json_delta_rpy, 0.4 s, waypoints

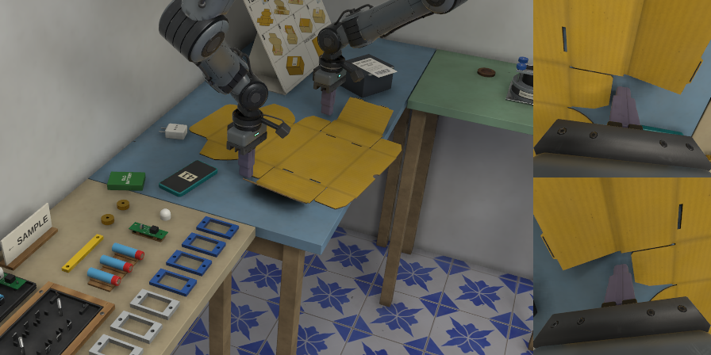R 433 -214 25, 0 0 -100, -36 93 0, 0. L 292 152 24, 0 0 -100, -36 93 0, 0. Base. Camera -846 955 913, 67 -51 -54, -58 -81 4

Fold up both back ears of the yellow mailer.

{"right": {"position": {"x": 0.0, "y": 0.0, "z": -6.0}, "rotation": {"roll": -0.2, "pitch": 0.2, "yaw": -0.1}, "grip": 0.01}, "left": {"position": {"x": 1.6, "y": -1.2, "z": -6.0}, "rotation": {"roll": -0.1, "pitch": 0.0, "yaw": 0.0}}, "base": {"forward": 0.2, "left": 0.0, "turn_left": 0.0}}
